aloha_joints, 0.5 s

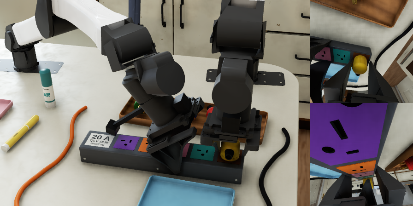R joints 48 64 33 53 69 -31, 431 168 19, 5 58 -81, -100 9 1, 60. L joints 5 27 85 61 90 0, 432 271 56, 12 -1 -99, 8 100 0, 45. Camera 1127 253 601, -83 -15 -54, -16 99 -3
[0.079, 0.468, 1.490, 1.066, 1.571, -0.005, 0.61, 0.835, 1.124, 0.575, 0.924, 1.205, -0.548, 0.80]

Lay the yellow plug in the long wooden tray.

[0.082, 0.469, 1.491, 1.066, 1.562, -0.003, 0.31, 0.835, 1.124, 0.575, 0.924, 1.205, -0.548, 0.66]
